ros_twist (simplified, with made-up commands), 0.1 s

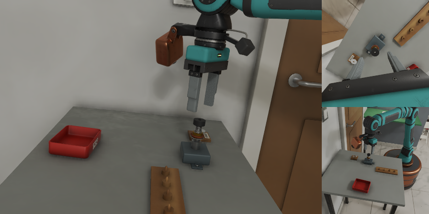R 574 -575 130, 0 0 -100, 76 66 0, 66. Camera 825 17 293, -25 -93 -27, -97 23 11

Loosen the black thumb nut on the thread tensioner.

twist: {linear: {x: -0.007, y: 0.004, z: -0.076}, angular: {x: 0.01, y: 0.01, z: -0.61}}
gripper: {position: 0.042}
